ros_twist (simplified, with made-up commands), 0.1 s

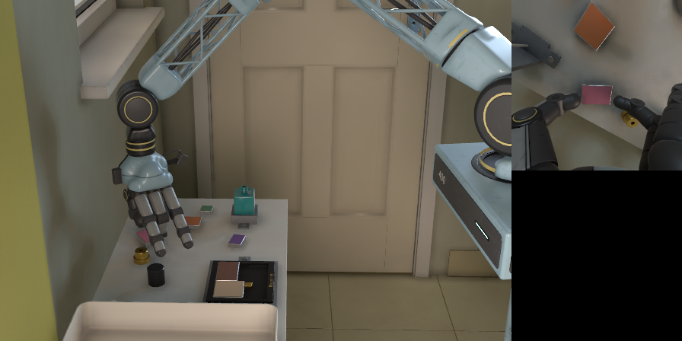R 726 -273 24, -2 3 -100, -46 89 3, 54, tips 0 -39 162, 30 124 157, 0 39 165, -30 125 157. Camera 617 1187 796, -8 -91 -40, -100 9 -1

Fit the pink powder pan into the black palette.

twist: {linear: {x: 0.003, y: -0.002, z: -0.031}, angular: {x: 0.00, y: 0.00, z: 0.00}}
gripper: {position: 0.054}
thumb: {thumb_x: 0.000, thumb_y: 0.000, thumb_z: 0.000}
index: {index_x: 0.000, index_y: 0.000, index_z: 0.000}
middle: {middle_x: 0.000, middle_y: 0.000, middle_z: 0.000}
ring: {ring_x: 0.000, ring_y: 0.000, ring_z: 0.000}
